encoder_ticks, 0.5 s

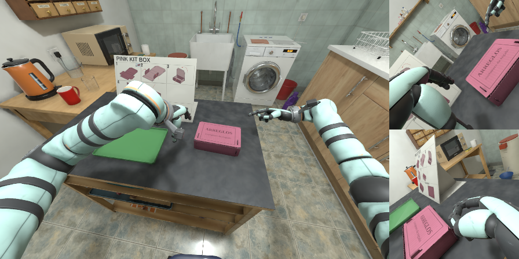R joints 60 47 -15 54 147 -102 39, 614 -239 106, -47 81 -34, 88 44 -16, 0, tips 27 65 79, 24 92 102, 4 33 54. L joints 74 43 -37 123 86 -117 92, 518 60 163, 13 -5 -99, -92 36 -14, 81, tips 12 10 103, 18 -90 104, 4 -90 105. Torso joints 157. Base. Head 2 31. Camera 211 3 470, 70 4 -71, 4 -100 -1
2730,2584,1881,2661,3722,888,2486,0,27,65,79,24,92,102,4,33,54,2891,2543,1632,3448,3021,717,3094,81,12,10,103,18,-90,104,4,-90,105,157,0,0,2048,2075,2406

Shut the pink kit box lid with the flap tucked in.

done
